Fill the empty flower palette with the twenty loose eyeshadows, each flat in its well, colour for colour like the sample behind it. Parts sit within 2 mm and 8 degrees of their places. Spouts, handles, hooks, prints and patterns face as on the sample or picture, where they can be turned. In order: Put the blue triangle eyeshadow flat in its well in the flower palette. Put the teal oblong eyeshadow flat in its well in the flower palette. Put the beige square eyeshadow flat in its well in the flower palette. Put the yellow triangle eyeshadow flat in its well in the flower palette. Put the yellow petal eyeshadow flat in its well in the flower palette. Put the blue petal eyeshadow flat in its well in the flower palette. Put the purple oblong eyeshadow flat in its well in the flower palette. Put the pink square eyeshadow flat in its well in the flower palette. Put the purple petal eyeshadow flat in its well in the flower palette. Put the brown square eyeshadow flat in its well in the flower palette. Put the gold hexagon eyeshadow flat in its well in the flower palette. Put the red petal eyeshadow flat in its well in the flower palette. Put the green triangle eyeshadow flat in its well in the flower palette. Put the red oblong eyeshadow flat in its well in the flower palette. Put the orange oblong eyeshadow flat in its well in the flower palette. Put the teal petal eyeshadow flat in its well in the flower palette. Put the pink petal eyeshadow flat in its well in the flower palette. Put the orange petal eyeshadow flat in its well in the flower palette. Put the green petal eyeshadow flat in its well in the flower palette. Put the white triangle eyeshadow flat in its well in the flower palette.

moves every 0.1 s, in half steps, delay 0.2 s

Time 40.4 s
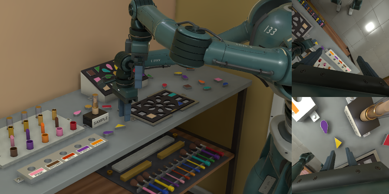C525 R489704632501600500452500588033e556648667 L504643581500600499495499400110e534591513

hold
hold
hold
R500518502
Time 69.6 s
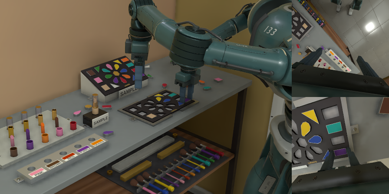C525 R552709688500600500565500576039e616623714 L504643581500600499495499400110e534591513

hold
R500492500
R501482502
R507476512500502500500
R516474525500504500500
R533478548498506500500
R547482568498506500500
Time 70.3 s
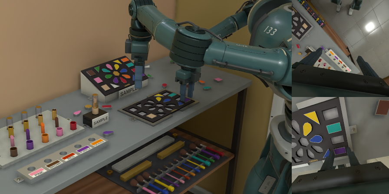C525 R553705690500600500566500575039e615614715 L504643581500600499495499400110e534591513

R555490584500508500500
R559494592500508500500
R560498594500508500500
R560500594500508500500
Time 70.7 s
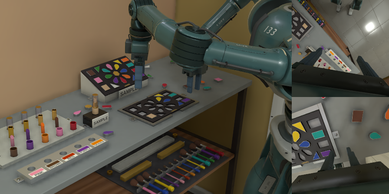C525 R563702705500600500570500572039e612588713 L504643581500600499495499400110e534591513

R560502594500508500500
R561500592500508500500
R561500592500508500500
R561502592502508500500
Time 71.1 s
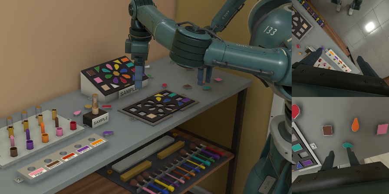C525 R576702724500600500574500567039e615583712 L504643581500600499495499400110e534591513

R558508587500508500500
R554512580500508500500
R540516560500506500500
R524518537500504498500
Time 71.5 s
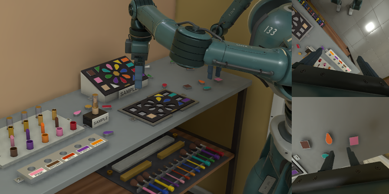C525 R589702743500600500578501562039e621587713 L504643581500600499495499400110e534591513

R513512516
hold
R500500500
hold
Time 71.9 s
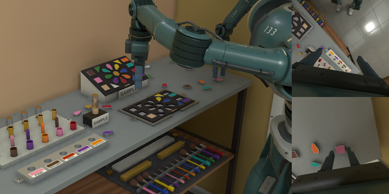C525 R594705750500600499580500560039e621590714 L504643581500600499495499400110e534591513

R500504500
R499516498
R499528498500502500497
R499524498
